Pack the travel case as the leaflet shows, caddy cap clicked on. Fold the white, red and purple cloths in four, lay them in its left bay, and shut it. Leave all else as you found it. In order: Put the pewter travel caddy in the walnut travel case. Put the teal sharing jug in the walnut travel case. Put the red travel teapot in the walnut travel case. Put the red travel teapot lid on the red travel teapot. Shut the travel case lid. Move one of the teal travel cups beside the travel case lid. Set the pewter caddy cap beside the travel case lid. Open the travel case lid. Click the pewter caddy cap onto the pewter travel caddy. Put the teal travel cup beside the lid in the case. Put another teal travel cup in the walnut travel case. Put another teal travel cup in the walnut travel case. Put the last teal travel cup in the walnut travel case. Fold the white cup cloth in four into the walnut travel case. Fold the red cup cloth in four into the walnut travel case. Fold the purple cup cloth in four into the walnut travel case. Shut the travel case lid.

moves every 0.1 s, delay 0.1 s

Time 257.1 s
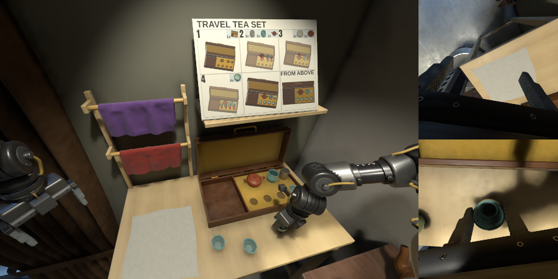C535 R571659331492598515588500547047e631561314 L398605305500600500545500589110e361514260 E486535

R498484506
R499481511
R506485517
R514491523
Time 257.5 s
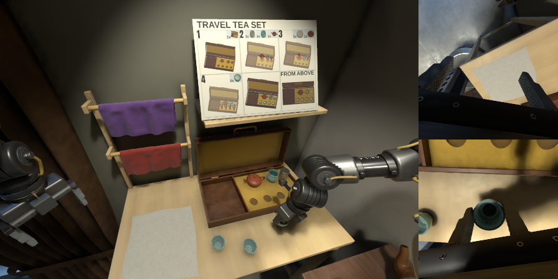C535 R571653333492598515588500547047e630557315 L398606305500600500545500589110e361514260 E486535

R518495526
R519495527
R519495527
R517495526
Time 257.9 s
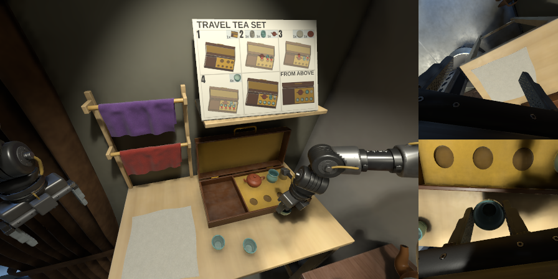C535 R577650343492599515588500547047e633555311 L398605305500600500545500589110e361514260 E486535

R514498528
R511501530
R509502531e492498510
R508503530e491498511
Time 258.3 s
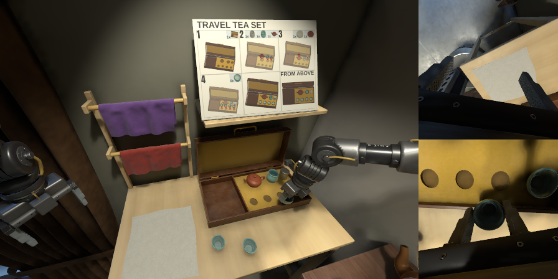C535 R583649355492599515588500547047e633555312 L398605305500600500545500589110e361514260 E486535

R505506521e492499509
R500509512
R498510507
R498511506
